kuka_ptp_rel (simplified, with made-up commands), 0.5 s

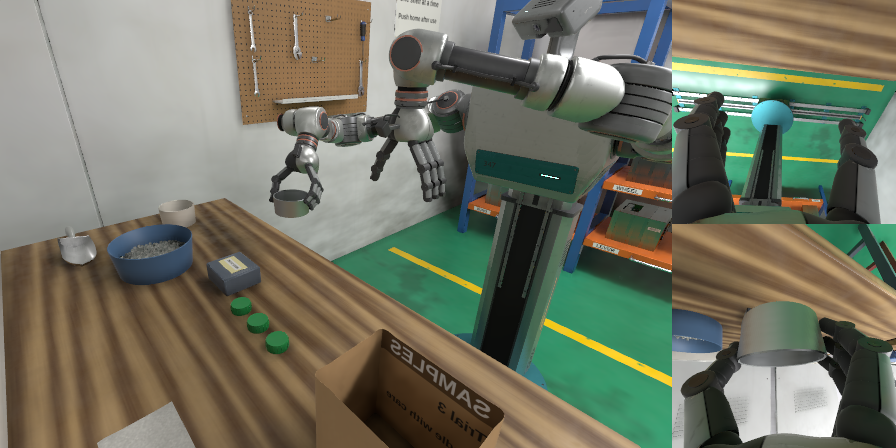R joints 43 68 -33 100 -98 64 81, 611 -377 154, 56 32 -76, -50 87 0, 88, tips 0 -56 145, 23 46 147, 0 50 146, -23 47 147. L joints 103 0 -85 60 -81 101 -28, 553 -75 262, 0 0 -100, 0 -100 0, 126, tips 0 76 145, 23 -74 147, 0 -74 147, -23 -74 147. Torso joints 688. Base. Camera 1123 332 481, -62 -66 -42, -73 68 1

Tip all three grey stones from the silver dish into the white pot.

R: PTP_REL {A1 0.03, A2 0.00, A3 0.00, A4 0.07, A5 -0.04, A6 0.03, A7 0.07}
R: GRIP(73.0)
L: PTP_REL {A1 0.00, A2 0.07, A3 0.02, A4 0.11, A5 0.01, A6 -0.01, A7 0.04}
SET_base({forward -4.5, left -155.3, turn_left 0.11})
